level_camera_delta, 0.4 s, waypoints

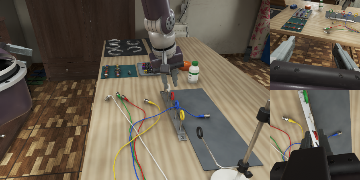R 115 307 566, 23 95 23, 97 -25 2, 21. L -410 249 662, 92 32 25, 22 11 -97, 94. Camera 423, -1 51 86, 100 1 0

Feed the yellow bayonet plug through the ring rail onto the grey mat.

R458514521487446494500 L500500500500500500500
